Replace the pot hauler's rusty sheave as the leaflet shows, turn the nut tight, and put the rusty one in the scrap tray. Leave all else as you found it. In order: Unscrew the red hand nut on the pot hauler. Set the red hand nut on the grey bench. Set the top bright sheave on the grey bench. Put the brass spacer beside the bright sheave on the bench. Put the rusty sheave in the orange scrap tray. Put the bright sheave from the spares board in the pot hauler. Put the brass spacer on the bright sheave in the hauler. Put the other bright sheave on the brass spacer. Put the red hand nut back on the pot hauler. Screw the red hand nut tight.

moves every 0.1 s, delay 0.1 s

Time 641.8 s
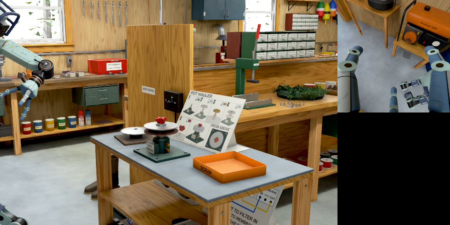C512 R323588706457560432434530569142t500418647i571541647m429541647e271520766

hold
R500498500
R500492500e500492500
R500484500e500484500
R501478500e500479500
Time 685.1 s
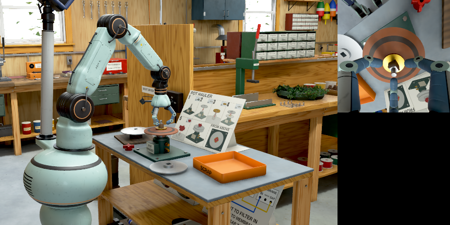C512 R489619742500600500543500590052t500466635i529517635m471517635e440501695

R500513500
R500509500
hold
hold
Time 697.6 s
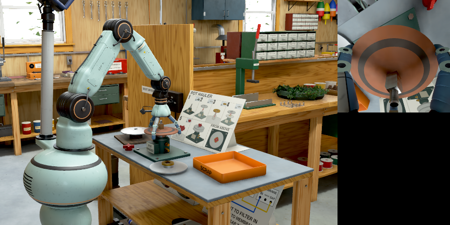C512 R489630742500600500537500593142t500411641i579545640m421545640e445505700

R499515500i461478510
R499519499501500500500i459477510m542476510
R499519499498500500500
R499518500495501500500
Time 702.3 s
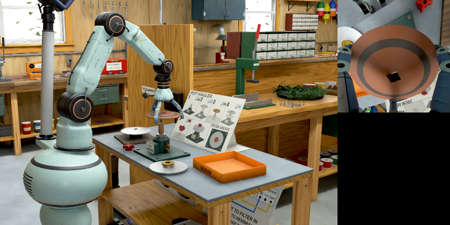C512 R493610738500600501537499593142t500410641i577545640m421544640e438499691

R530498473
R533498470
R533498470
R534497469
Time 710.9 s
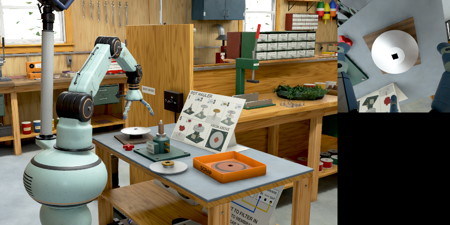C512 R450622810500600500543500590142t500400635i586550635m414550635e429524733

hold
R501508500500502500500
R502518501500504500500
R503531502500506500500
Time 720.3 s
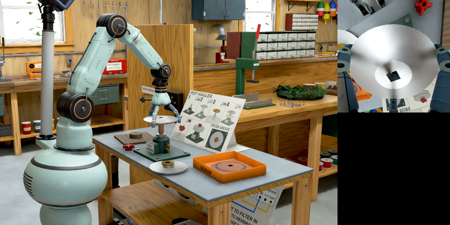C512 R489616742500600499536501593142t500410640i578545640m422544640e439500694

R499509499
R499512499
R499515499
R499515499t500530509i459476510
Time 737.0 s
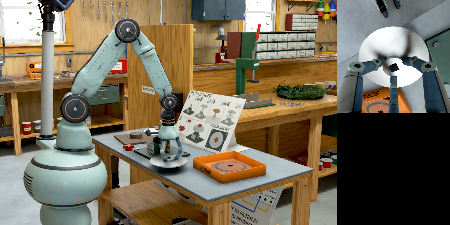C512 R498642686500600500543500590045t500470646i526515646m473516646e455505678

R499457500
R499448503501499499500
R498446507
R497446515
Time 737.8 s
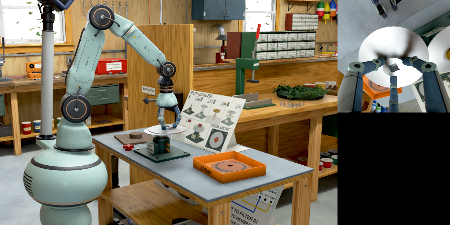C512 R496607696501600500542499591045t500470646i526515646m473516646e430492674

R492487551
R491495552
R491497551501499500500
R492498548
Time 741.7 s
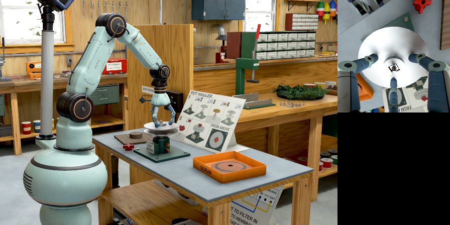C512 R489616741501600501539498592078t500452646i540523646m460523646e438500694

Rt500525495i469483491m531483491
Rt500528492i468481486m532482486
Rt500490502i511507503m490506502
Rt500485503i514509503m487508502
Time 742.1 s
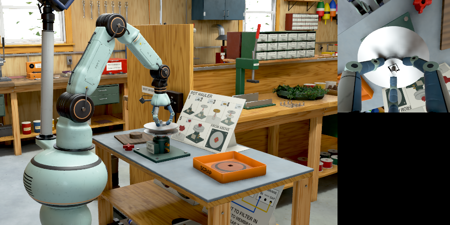C512 R489616742501600501539498592046t500469644i527514644m472515644e439500694

Rt500484503i515510503m486509503
Rt500489502i512508502m489507502
Ri508506501m497503501
R500501500m499501500
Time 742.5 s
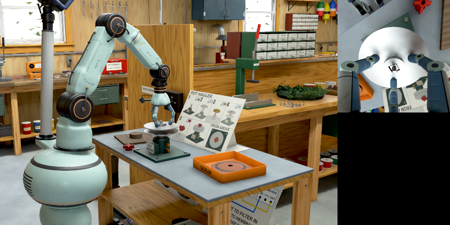C512 R489616741501600501539498592076t500454647i540523647m460523647e438500694

R500498500i503502500m501500500
R496489502t500500499i501500500
R490476505t500504499i496497499m503498499
R477475511t500505499i494496499
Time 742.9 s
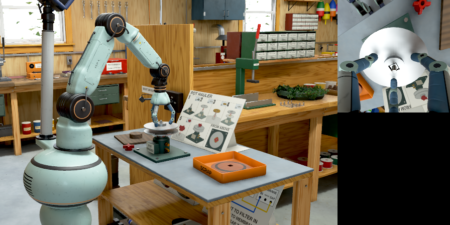C512 R488614741501600501539499592082t500452647i544526647m459524647e437499693

R462486518499501500500t500504500
R452497522i497498500
R449501524
R449507524500501501500
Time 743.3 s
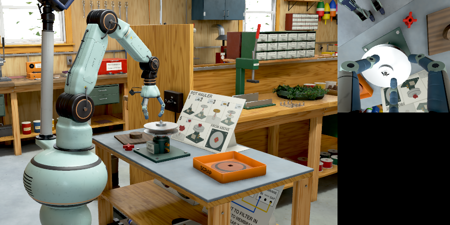C512 R474607748502600500540499592072t500457647i538522646m462522646e429496691

R451515523
R458526520
R465538516500501501500
R476544511
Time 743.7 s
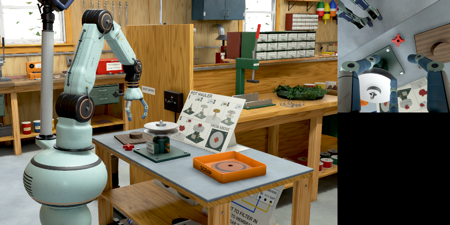C512 R453613757501600500541500591071t500457647i538522647m462522646e424496696

R488543505501501501500
R495535502501501501500
R499524500
R500513500500501500500
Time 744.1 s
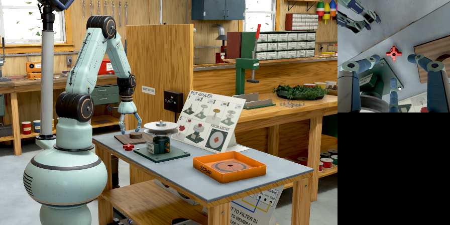C512 R446631760501600500542500591071t500457647i538522647m462522646e426502708

R500505500
hold
hold
hold
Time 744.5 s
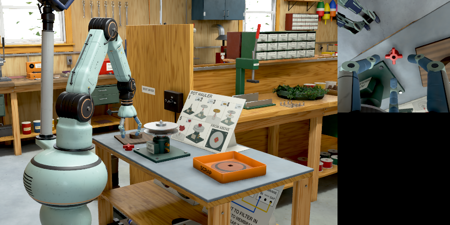C512 R446635760501600500543500590071t500457647i538522647m462522646e427504710

R500506500501499500500t500502500i497498500m503499500
R500514500t500507499i492495499m508495499
R501522500500498501500t500503500i497498500m503498500
R501525500500498501500t500499500i501501500m500500501
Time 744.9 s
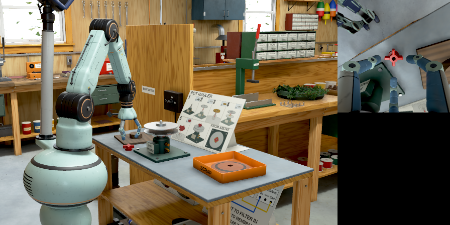C512 R446639760500600500542500591062t500461646i533519646m466520646e428505712

R501524500
R500520500501499500500i502501500m498501500
R500516500
R500511500
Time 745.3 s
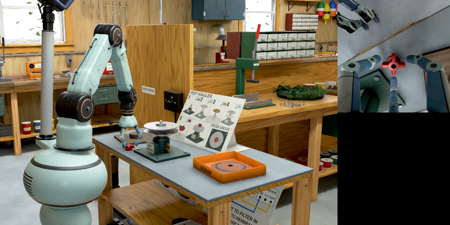C512 R446648761499600501540500592066t500459646i535520646m465520647e431511718

R500506500
hold
hold
Rt500506500i495497500m505497500
Rt500512500i490494500m510494500
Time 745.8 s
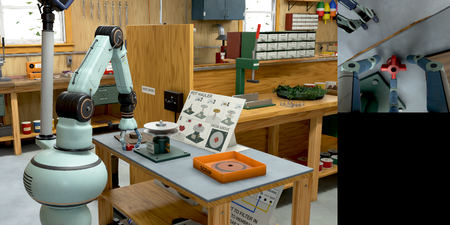C512 R446651761500600501540499592066t500459646i535520646m464521646e432512720

Rt500512500i490494500m510494500
Rt500512500i490494500m501500500
Rt500511500i490495500m496502500
Rt500503498i495498498m508495497
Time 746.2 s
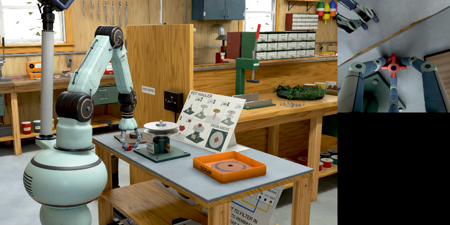C512 R446651761499600501540499592044t500473647i525514647m470517647e432512720

Rt500503497i492497496m519489494
Ri495499496m519489493
R500499500t500504498i493501497m516491494
R500493500t500506498i490502497m516490494
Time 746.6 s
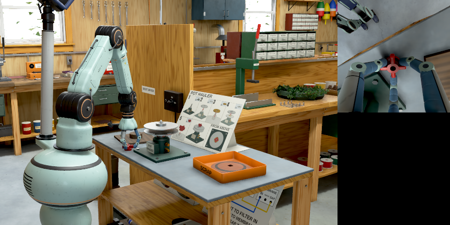C512 R446651761499600501540499592038t500475645i522509645m473516646e432512720

R500488500t500507497i488502497m518489493
R500487500t500508497i488502496
R500489500t500507497m517490493
R500493500
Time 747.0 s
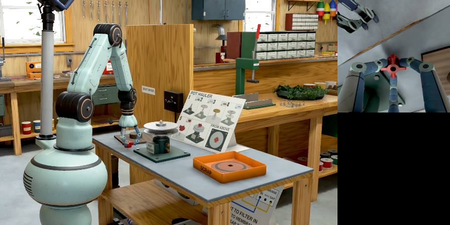C512 R446646761500600501540499592037t500476645i521510644m472516646e431510717

Ri489502497
hold
hold
R500492500
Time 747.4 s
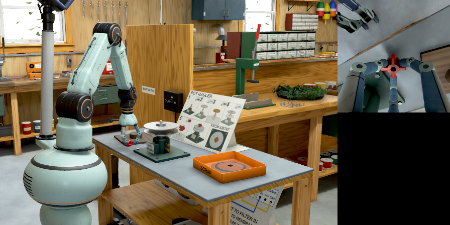C512 R446645761500600501540499592037t500476644i521511644m472516646e431509716

R500483500
R500470499t499505499i489502497m518489493
R501459499
R503453499
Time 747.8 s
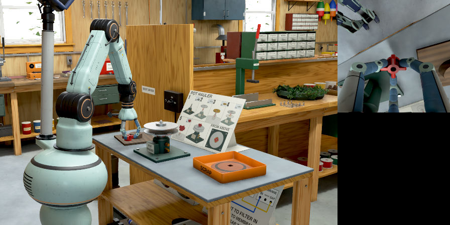C512 R446635760500600501540499592037t500476645i520511645m471516646e429505712

R506451498t500507497i490495495m518491493
R514453494
R522457490
R531465486i491499497m517489493
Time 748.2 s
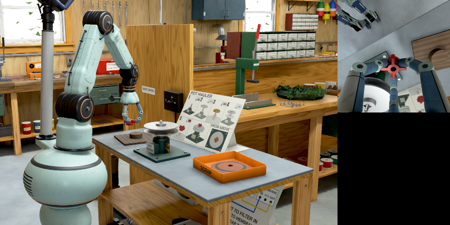C512 R451615758500600501540499592036t500477645i520508643m472517646e424497698

R539474483
R543485482i491502497m517487493
R546493481
R546498480
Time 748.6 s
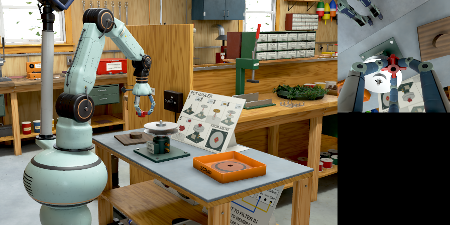C512 R468605751499600501540499592035t500477645i519508643m472516646e426495691

R545500480
R538501483
R529501487i491503498m517487493
R519501492
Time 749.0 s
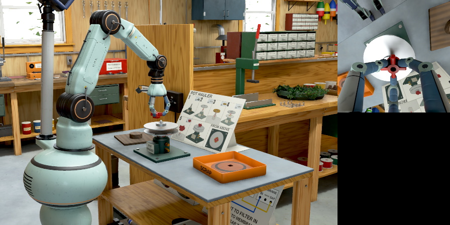C512 R486605743499600501540499592035t500477645i519508643m472516646e433497691

R510500496
R504500499i492497497m519491493
R501500499
hold
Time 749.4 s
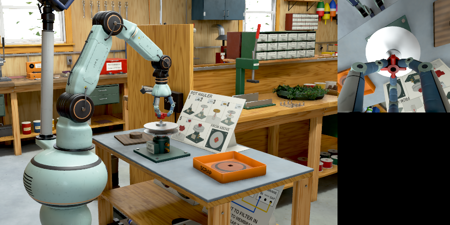C512 R490605742499600501540500592035t500477645i519508643m472516647e436498691

Ri491500496m517489493
Rm516488493
R499504500500500498500i490501497
R499509500500500496500
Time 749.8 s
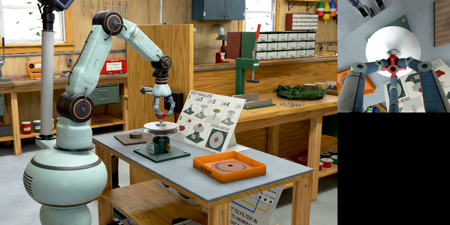C512 R490605742500600501540499592035t500477645i519507643m472516647e436498691

R499510500500500497500
R499509500500502499500i491502497
R500505500500513500500m516488493
R501501499501526500500
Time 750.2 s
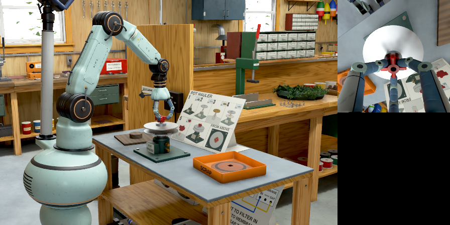C512 R489609742504600501543498590034t500477644i519507643m472517646e436498692

R501501499501540500500
R500501499502549500500
R500501498502553500500
R500501498502553501500i490502497m516486493
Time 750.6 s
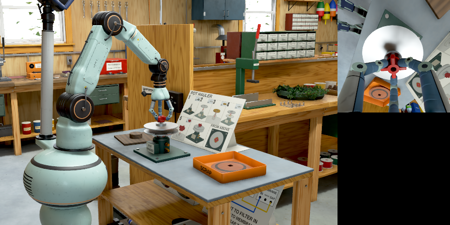C512 R490609741504600501587496549035t500477644i519507643m472517646e435498692

R500501498502553501500
R500501498502553500500
R499501498502549500500i489503497m515486494
R499501498502541500500
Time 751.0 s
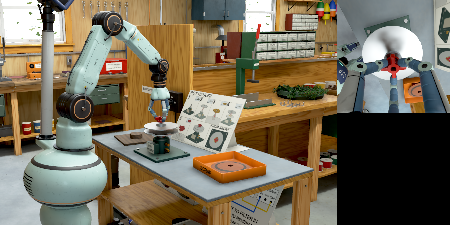C512 R489609741504600500596496472035t500477644i520507643m472516646e435498691

R500501499501524500500
R500501499501509500500
hold
hold
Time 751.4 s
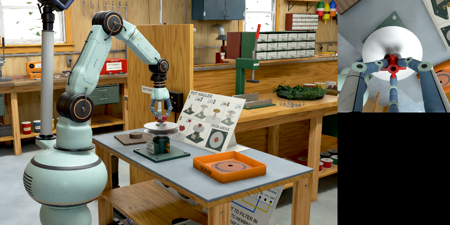C512 R489609741504600501583497445035t500477644i519507644m472515646e435498691

R500502499t500503499i495501499m508493498
R500502499500500500500t500501500i499500500m501500500
Rt500498500i502501500m498501500
Rt500496500i503503500m497502500
Rt500488501i512510501m492505500
Rt500472501i526520502m481511500
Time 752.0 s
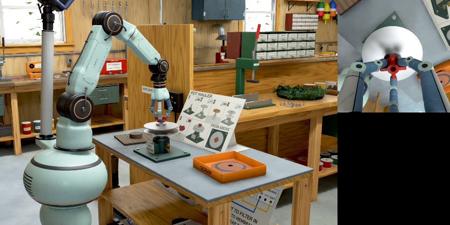C512 R489610741504600501583497444039t500474645i521507644m470517647e435498691

Rt500462500i537526500m475515500
Rt500475501i524516501m484510500
Rt500490500i510507500
hold
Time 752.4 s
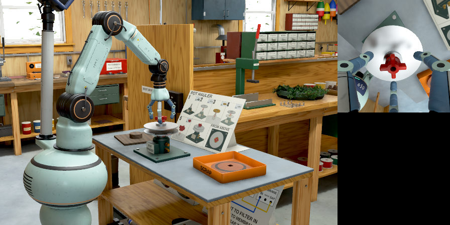C512 R489610741504600501583497445107t500438646i554531646m447530647e435498691

hold
hold
R505499500500500502500
R515497502500500504500
R520497499
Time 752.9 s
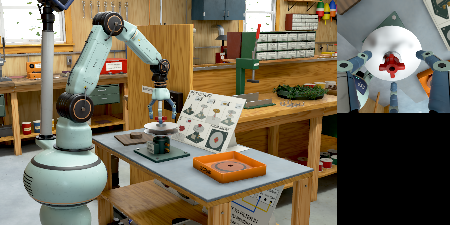C512 R491609741502600501583499445108t500438646i554531646m447531647e436498692

R519499491500500502500
R516500490500497501500
R517500499500493500500
R521500506500488499500
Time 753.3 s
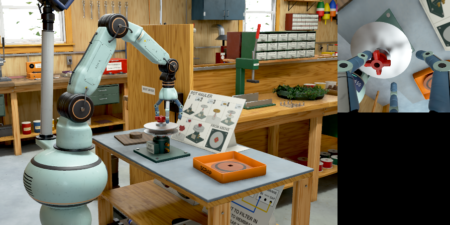C512 R499609738499600501585501447108t500438646i554531646m447531647e441500692

R525501505500484499500
R524501499500483500500
R519501491500482500500t500503501
R509500487501481499500t500504501
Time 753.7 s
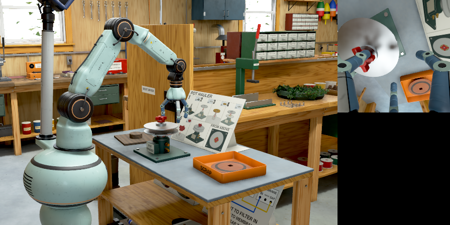C512 R508609740499600500595501468110t500435646i554531646m447531647e447504695

R496500486500481499500t500504501
R485500491500481500500
R478500501500481500500
R477500512500481500500t500497500
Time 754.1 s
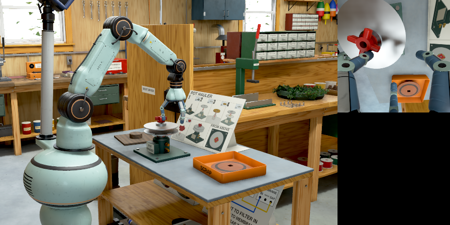C512 R506609735500600501600500497105t500442647i554531646m447531647e446503692

R479500522500481500500
R485500529500481500500t500495499
R495500534500482500500t500495499
R505501532500482500500t500496499
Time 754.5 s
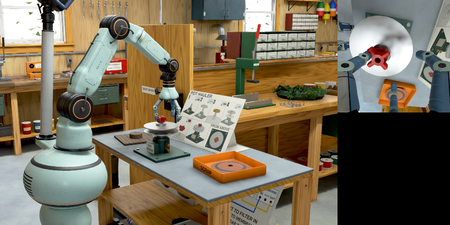C512 R498609745500600500597500525108t500438647i554531646m447531647e442502695

R514501527501482500500
R518501516501482500500t500501500
R519501505501482500500t500504500
R514500495500482500500t500506501
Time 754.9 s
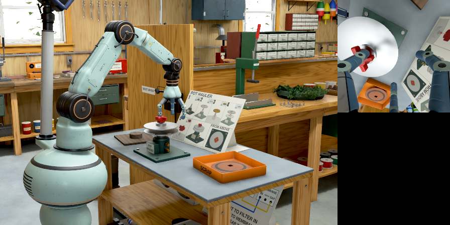C512 R504609755500600501586500550111t500434646i554531646m447531647e447507701

R506501484500480500500
R494500482501481500500t500502501
R482500485500482500500
R474500492500481499500t500498500
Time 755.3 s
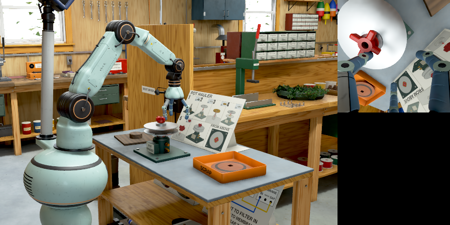C512 R504610750499600501569500572106t500442647i554531646m447531647e447507700

R469500501500481500500t500496499
R469500511500482500500t500495499
R474500521500482500500t500495499
R483500526500482500500
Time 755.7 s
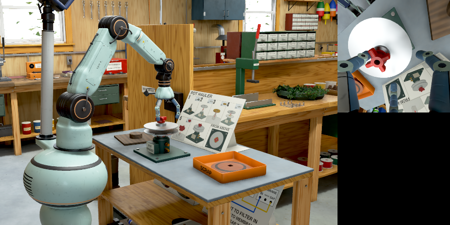C512 R492610751500600501546499589109t500437646i554531646m447531647e441502697

R493500527500482500500
R503500523500482500500
R510500515500482500500t500504501
R514501504500481500500t500505501
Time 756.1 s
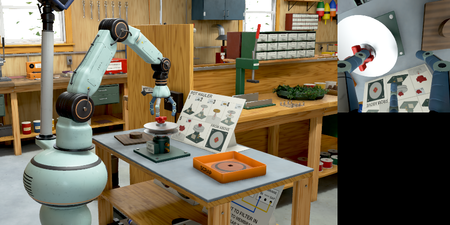C512 R489610762500600500520500598111t500434646i554531646m447531647e440505703

R515501491501480500500t500503501
R508501482501481500500
R497500476500481500500
R485500476500481500500
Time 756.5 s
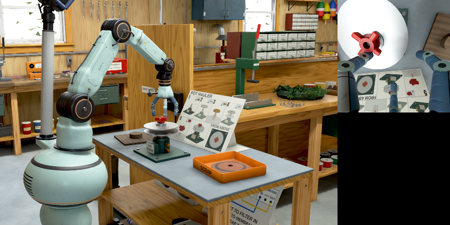C512 R494610758500600501492499600106t500441647i554531646m447531647e442505702

R475500479500481500500t500496499
R470500487500482500500
R467500497500482500500t500497499
R470500506500482500500t500499500
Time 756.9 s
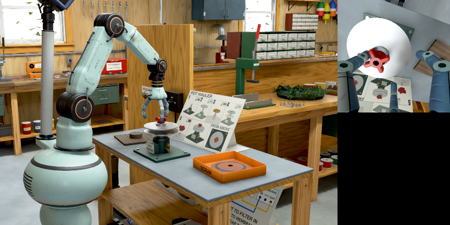C512 R483610750500600501463499593109t500437646i554531646m447531647e436500696

R478500514500483500500
R488500517499482501500
R499500517500482501500t500504500
R509500512501481500500t500504500
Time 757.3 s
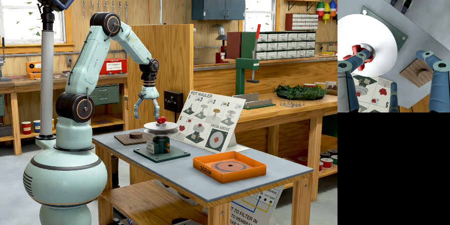C512 R474610755499600500440500580110t500436646i554531646m447531647e432499697

R517500503500481500500t500502500
R518501491500481500500
R514501479501481500500
R507500473500482500500t500497500
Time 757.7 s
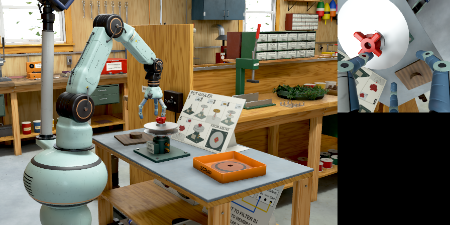C512 R480610755499600501420499560106t500442647i554531646m447531647e435500699

R500500473500485499500t500496500
R501501479500490499500t500495500
R510500488500496500500
R516500493t500512500i489494500m509494499
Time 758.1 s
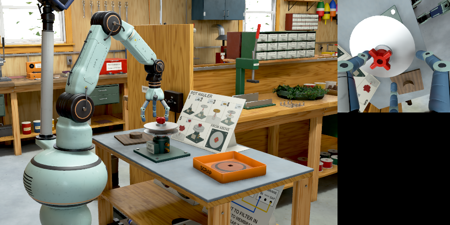C512 R482610745500600501410500543109t500438647i554531646m447531647e434498693

R516501492
R512501492t500511500i489494500m510494500
R508500494t500505500i490494500m511494500
R504500496i496497500m505498500
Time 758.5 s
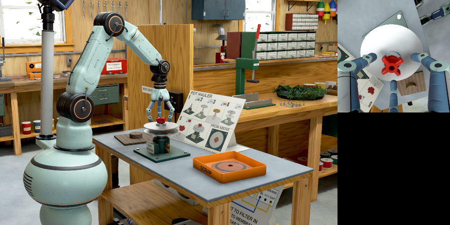C512 R488611742500600501410499543084t500450647i543525646m456525646e437499693

Rt500503500i496497500m504498500
R501500500t500504500i497498500m503498500
Rt500505500
Rt500501500i499500500m501499500
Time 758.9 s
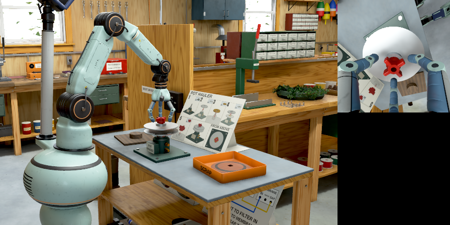C512 R489611741500600501410499543073t500454647i537522646m462522647e437499692

Rt500505499i494496499m506496499
R500500500500497500500t500503499i496498499m504498499
R499500500499493500500t500511498i487493497m513493497
R499501499499491500500t500501501i502501501m498501501
R500501500500491500500
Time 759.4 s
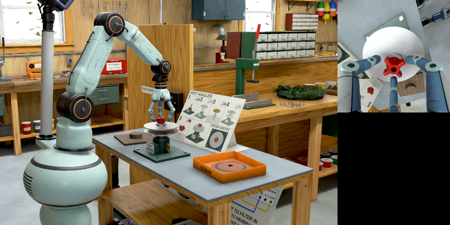C512 R489611741500600500408500539059t500461646i531518645m469518645e437499693

R500500500500493500500t500496501i507503502
Ri503502500
Rm499501500
Rt500506500i494497500m506497500
